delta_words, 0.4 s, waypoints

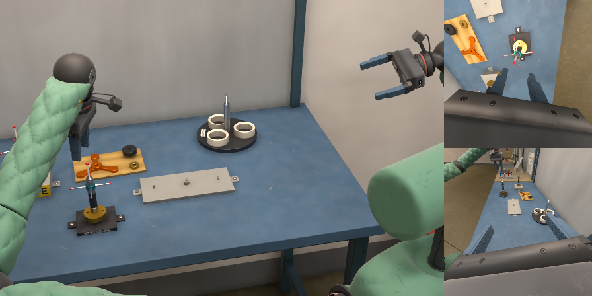R 384 722 1439, -96 28 -9, -16 -26 95, 110. L -340 767 1193, -10 99 11, -18 10 -98, 42. Camera 1863, -1 54 84, 100 1 0

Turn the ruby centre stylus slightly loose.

R up 1 near 1 L right 6 down 53 away 16 tipnear 6 ccw 8 tipright 6
